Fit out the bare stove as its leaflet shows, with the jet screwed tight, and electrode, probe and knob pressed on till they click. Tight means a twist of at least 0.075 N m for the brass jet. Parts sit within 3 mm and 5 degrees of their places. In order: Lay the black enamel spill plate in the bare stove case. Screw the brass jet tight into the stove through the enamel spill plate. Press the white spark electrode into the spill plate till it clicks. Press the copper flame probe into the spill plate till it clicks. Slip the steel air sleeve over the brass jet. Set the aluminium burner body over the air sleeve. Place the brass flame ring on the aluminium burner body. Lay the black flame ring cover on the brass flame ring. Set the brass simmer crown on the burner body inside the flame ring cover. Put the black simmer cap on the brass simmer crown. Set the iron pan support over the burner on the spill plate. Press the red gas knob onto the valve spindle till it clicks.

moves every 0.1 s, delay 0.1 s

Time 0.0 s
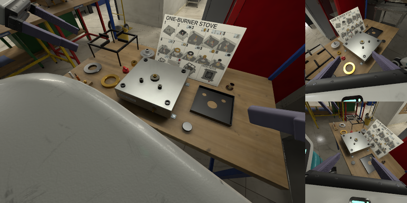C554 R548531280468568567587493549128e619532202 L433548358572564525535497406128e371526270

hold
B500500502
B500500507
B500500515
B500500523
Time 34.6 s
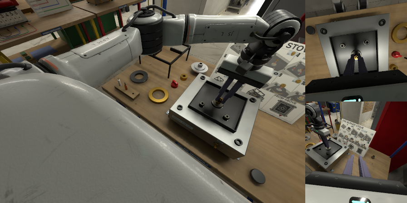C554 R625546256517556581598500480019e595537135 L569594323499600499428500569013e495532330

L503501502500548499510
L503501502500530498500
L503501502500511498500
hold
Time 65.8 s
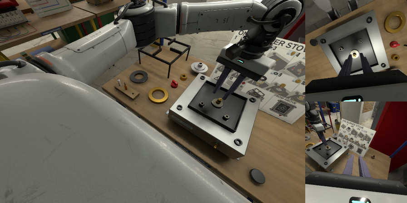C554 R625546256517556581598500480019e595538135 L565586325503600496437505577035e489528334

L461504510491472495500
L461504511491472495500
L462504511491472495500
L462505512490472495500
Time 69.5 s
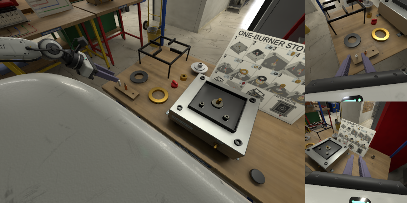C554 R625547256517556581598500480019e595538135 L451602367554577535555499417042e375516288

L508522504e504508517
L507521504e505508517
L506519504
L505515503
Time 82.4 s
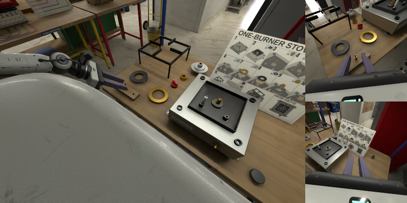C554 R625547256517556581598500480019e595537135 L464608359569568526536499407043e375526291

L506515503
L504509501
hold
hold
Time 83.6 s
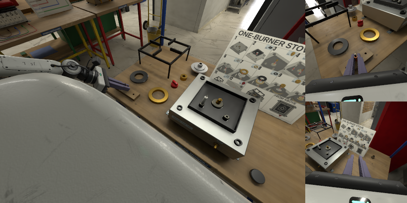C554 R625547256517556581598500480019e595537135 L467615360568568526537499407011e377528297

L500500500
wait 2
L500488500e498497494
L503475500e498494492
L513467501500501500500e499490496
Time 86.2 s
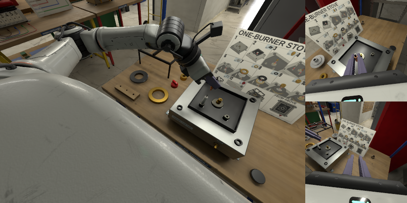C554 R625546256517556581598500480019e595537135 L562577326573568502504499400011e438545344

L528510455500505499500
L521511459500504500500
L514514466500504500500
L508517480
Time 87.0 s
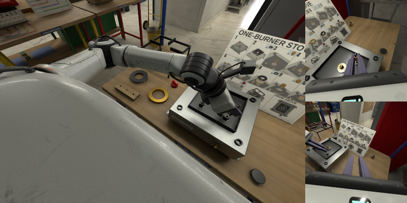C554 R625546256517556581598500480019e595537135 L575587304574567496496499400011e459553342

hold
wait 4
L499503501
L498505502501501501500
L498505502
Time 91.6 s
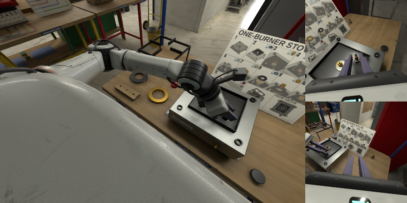C554 R626548257517556581598500480019e595537135 L573592305573568496494499400030e457554342

R525530522499504500500 L485468504500499500500
R528534523499505500500 L480469510500498500500
R529535524500505500500 L474472515500496499500
R529536525500505500500 L467477523500495498500
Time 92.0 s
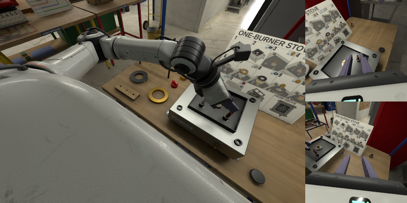C554 R636560266521557579597500474057e601533141 L567578308574568497496500400030e451547344

R529536525499505500500 L461481529500494498500
R529535525499505500500 L459483532500493498500e444486493
R529535524500505500500 L459483532501492497500e444485488
R530535524500505500500e516497534 L459484532501492497500e447486482
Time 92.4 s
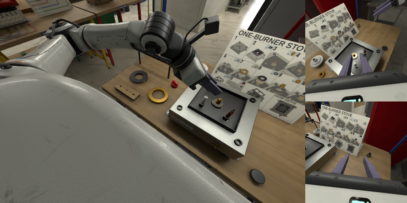C554 R649576277526558577595500468058e609530153 L551569319576565504505500400030e431541343

R530535524500505499500e515497537 L460484532500493498500
R530534525500506499500 L459484532500493498500
R529536524499506500500 L459484532500493498500
R528533523499505500500 L459483532501493498500
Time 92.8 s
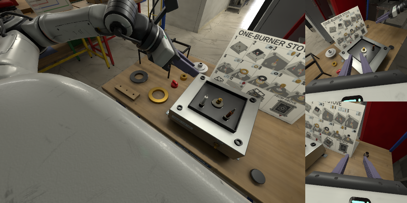C554 R662591287531558575592500462058e616530169 L533562333577562513517500401030e408535333

R527530521500504500500 L459483532501492498500
R522524517500504500500 L459484532500492498500
R516517512 L459484532500493497500
R509508506500502499500 L460484531501493497500
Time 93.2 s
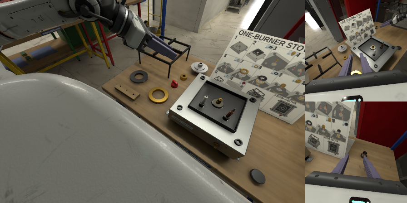C554 R672605296535559573590500456058e619534185 L515554347577559523528500404030e390530319

L463485529501493498500
R501499500 L471488523500494499500e489498482
L480492516500496499500e494501489
L490496508
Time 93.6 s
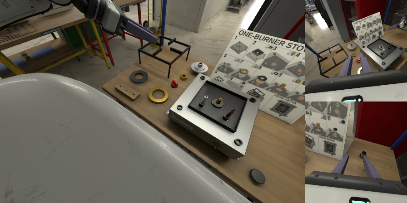C554 R674607298537559572589500455058e619536188 L499548360577556531537500407030e382526307

hold
hold
hold
L500500500
R501500501
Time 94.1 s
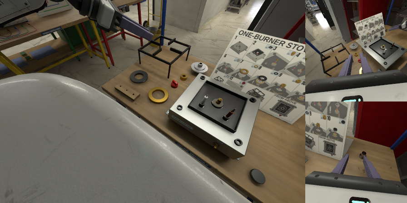C554 R674607298537559572589500455058e619536188 L497547362577556532539499408030e381526305

R508500503500503500500
R515500506501507500500
R522500509501510500500
R526500509501512500500
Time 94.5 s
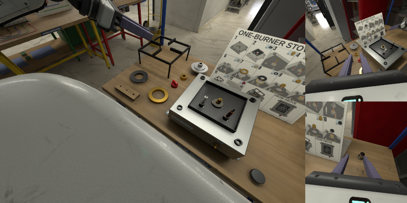C554 R678606299540558571587500450058e619537190 L497547362577556532539499408030e381526305

R522500508500510499500
R517500506500508499500
R509499503
R503500500
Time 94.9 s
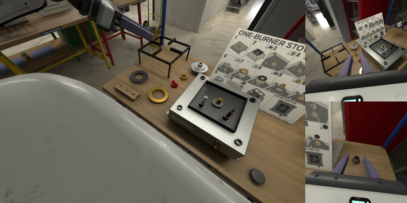C554 R687607302550558564579500438058e618541198 L497547362577556532539499408030e381526305

hold
hold
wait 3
R503507503
R505514507
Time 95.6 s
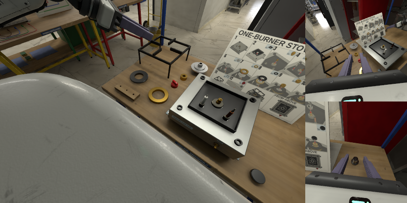C554 R688607302551558564578500437058e618541198 L497547362577556532539499408030e381526305

R506519509e496506521
R507518509
R507515508
R505513506
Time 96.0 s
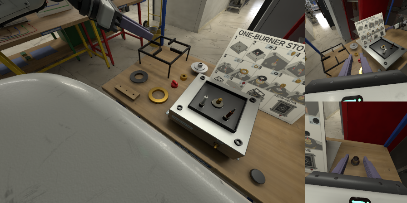C554 R690614306551558564578500438058e617544206 L497547362577556532539499408030e381526305

R503508503
hold
hold
R500499500500500500460
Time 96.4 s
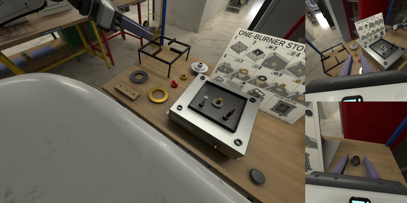C554 R691617307551558564578500437058e615546210 L497547362577556532539499408030e381526305

R500499500500500500460
R501500500500500500460
hold
hold
R499500500500500500461
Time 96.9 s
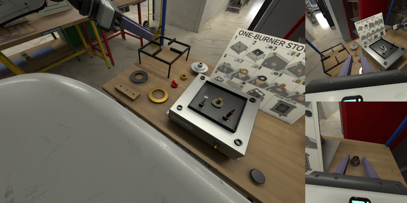C554 R692617307551558564578500437039e615546211 L497547362577556532539499408030e381526305

hold
R500500500
hold
hold
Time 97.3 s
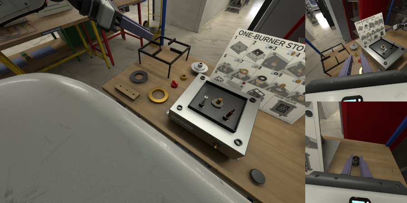C554 R691617307551558564578500437025e615546210 L497547362577556532539499408030e381526305

R499489500
R495478500
R480475499500496500500
R462481498500493500500
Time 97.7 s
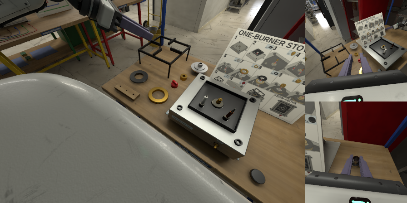C554 R691613307551558564578500437025e616543208 L497547362577556532539499408030e381526305

R452485496501491500500
R447486497501489500500
R444488497500489501500
R443489497500489501500e501491476
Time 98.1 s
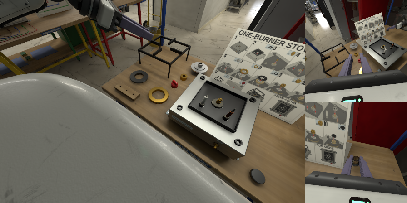C554 R672605306543557570585499448025e619540193 L497547362577556532539499408030e381526305

R444489497500489500500e500492479
R444489497500489500500
R444489499499488501500
R444489501499488501500
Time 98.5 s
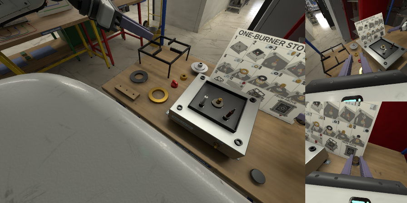C554 R648600305532557576592499461025e619538183 L497547362577556532539499408030e381526305

R444488504500488501500
R444487506500488500500e500495500
R445487507500487500500e501492505 Le500500500
R445486510500487500500e502491508
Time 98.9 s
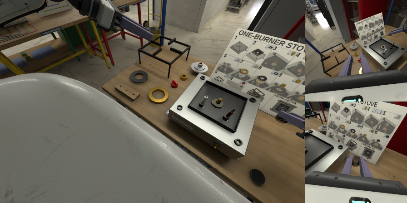C554 R624595306519558580597500478025e618537180 L497547362577556532539499408030e381526305

R446487513500487501500e502493513
R447485516500487501500e502491520
R449485518500487500500
R449485520500487500500
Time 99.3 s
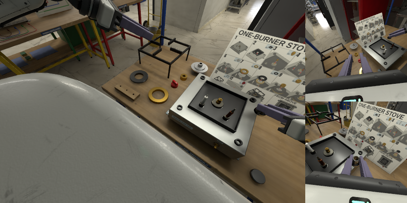C554 R601588312503557582600500497025e619532186 L497547362577556532539500408030e381527305

R450484521500487500500
R451485520500487500500e497486532
R457488518500488500500
R465494515500490500500
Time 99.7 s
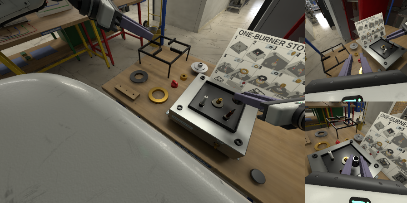C554 R579582321487558581599500516025e619528200 L497547362577556532539499408030e381527305

R478505509500494501500
R491513503
R498511500501499500500
L500500500
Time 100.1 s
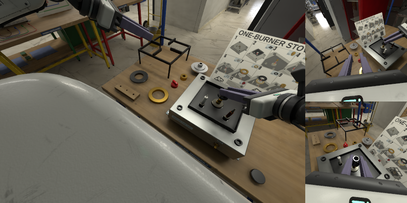C554 R569583325479558579597500526025e618528207 L497547362577556532539499408030e381526305

hold
hold
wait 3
R500501500
R500503500
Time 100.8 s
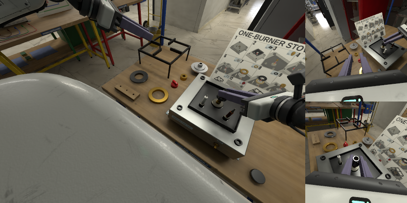C554 R569584325479558579596500526025e618529207 L497547362577556532539499408030e381526305

R500504500
R500505500
R500505500
R500505499
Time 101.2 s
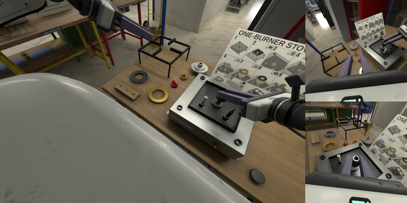C554 R569586325479558579596500526025e618531207 L497547362577556532539499408030e381526305

R500505500
R500505500
R500505500
R500505500
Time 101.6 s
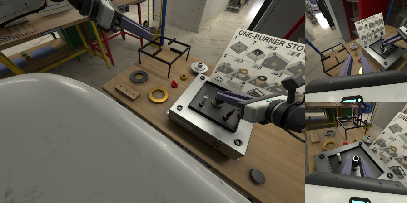C554 R569588325479558579596500526025e618532207 L497547362577556532539499408030e381526305

R500505500e500499501
R500505500e500498501
R500505500e500503500
R500505499
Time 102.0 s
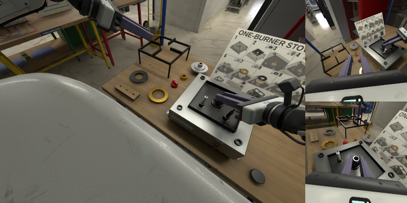C554 R569590325479557579597500526025e617533208 L497547362577556532539499408030e381526305

R500506500
R500506501
R500504500
hold
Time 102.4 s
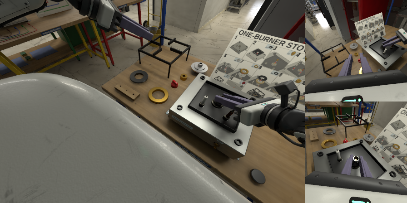C554 R569593325479558579596500526025e617535208 L497547362577556532539499408030e381527305

hold
R500502500499500500517
hold
hold
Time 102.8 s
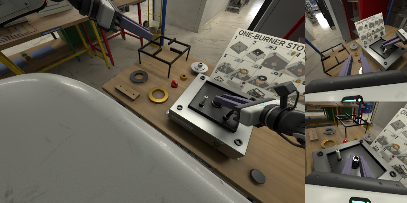C554 R569593325479557579596500526025e617535208 L497547362577556532539499408030e381527305

hold
hold
hold
hold
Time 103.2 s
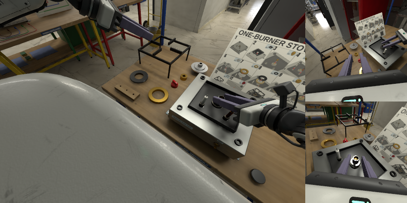C554 R569593325479558579596500526042e617535208 L497547362577556532539499408030e381527305

hold
R501489496 L509506505500499500531
R503478491 L519513510499498501500
R508472485500501500500 L528519515499497502500
R513472479500503500500e504480473 L534524519499496502500
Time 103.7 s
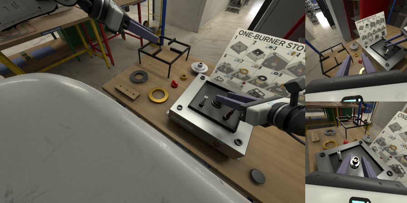C554 R570587323479558579597500526042e618532206 L502551365576557533540499408053e384527310

R522473472500505501500e503482463 L538527520499495501500
R529477466500507501500e501486454 L539527521499495501500
R532479463500507500500 L539527521500495502500
R533478463500507500500 L539527522500495502500
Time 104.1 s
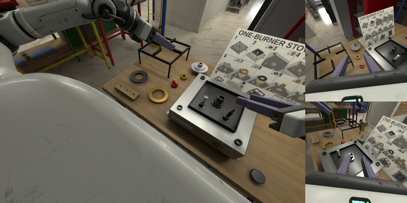C554 R580576309485557581598500518042e619524190 L519562373572559536546498411061e397533326

R533478462500508500500 L539527522499495502500
R533479462500508500500 L539528522499495502500e544515523
R534480462500508500500 L539528521499495502500e544514519
R534479462500508500500 L539527521500495501500e543514515
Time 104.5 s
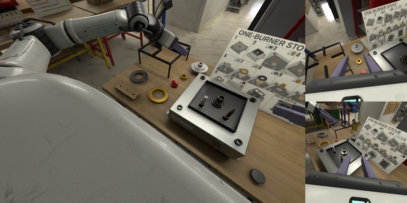C554 R594566293495557582600500506042e615525167 L536574382567562540552499414061e416541337

R534479462500508500500 L539527522500495502500
R534479462500508500500 L539527522500495502500
R534479462500508500500 L539527522499495502500
R534479462500508500500 L538528522499495501500
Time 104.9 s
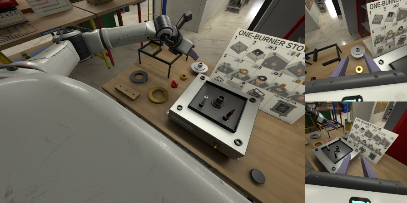C554 R608557276505556582600500494042e606529148 L553586391563565543558499418061e436547343

R533479463500507500500 L537526521500495501500
R531481466500507500500 L534524519500496502500
R525485473500506500500e488512488 L527518515500497501500
R517490481500504500500 L518513511500497501500
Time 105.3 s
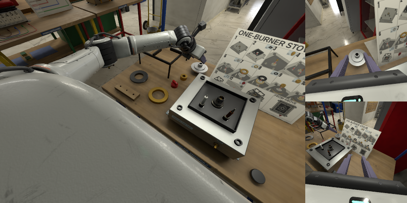C554 R622549261514556582599500483042e597535137 L569597399559567546562499422061e457552342

R509494490 L509507507
hold
hold
hold
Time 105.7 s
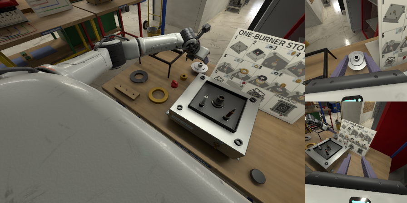C554 R625546257516556581598500481042e595537135 L573599402557567547564499423061e465552341

hold
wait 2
L502506502
L505512504
L507517504
